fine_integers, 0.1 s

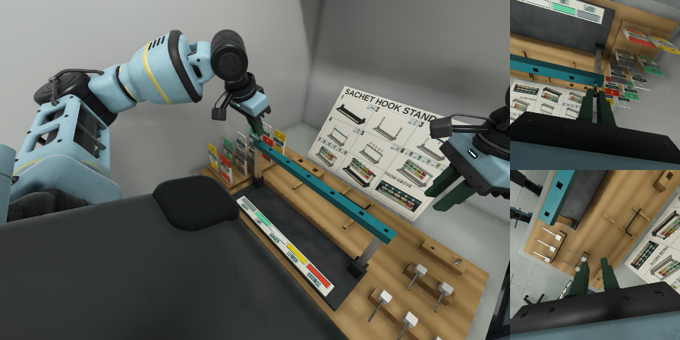R 558 44 1096, -3 10 -99, 71 71 5, 22. L 442 444 1104, 38 2 -93, 0 100 2, 9. Base. Head 51 41. Camera 129 66 1390, 47 58 -66, 78 -63 0
55817,4426,109566,-11735,-28416,-1226,2236,44248,44437,110409,16,27543,311,874,0,0,0,8951,7235

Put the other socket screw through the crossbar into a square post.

57457,2323,107869,-10229,-29975,-1035,2236,44250,44410,110439,20,27541,316,38,1,-2,1,8937,7236
